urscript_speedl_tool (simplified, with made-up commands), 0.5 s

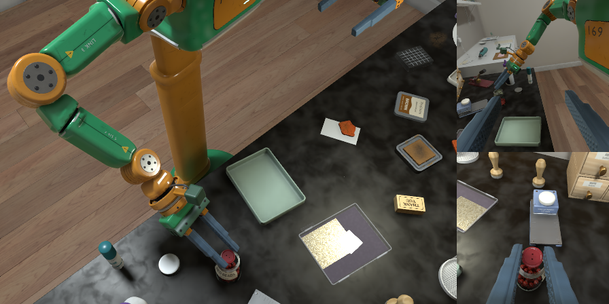R -5 728 237, 63 65 -44, -57 0 -82, 26. L 215 515 633, -78 23 -58, -59 2 80, 80. Camera 843, 0 85 53, 100 0 0

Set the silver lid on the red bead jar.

right: speedl(in_tool([-0.026, 0.036, -0.085, -0.29, -0.07, 0.26]), a=5)
right: rq_move(112)
left: speedl(in_tool([0.000, 0.000, 0.000, 0.00, 0.00, 0.00]), a=5)
left: rq_move(0)
